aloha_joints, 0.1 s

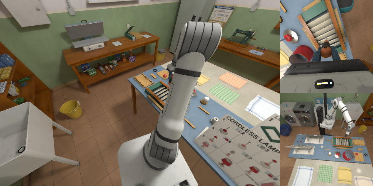R joints 36 24 98 0 58 -33, 487 -315 280, 0 0 -100, 6 100 0, 31. Torso joints 603. Base. Camera -2 125 772, 63 -21 -75, -32 -95 0
[0.636, 0.413, 1.709, 0.001, 1.018, -0.575, 0.28, 0.603, 0.000, 0.000, 0.000]

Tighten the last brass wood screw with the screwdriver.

[0.611, 0.371, 1.768, 0.002, 1.002, -1.062, 0.01, 0.604, 0.000, 0.000, 0.000]
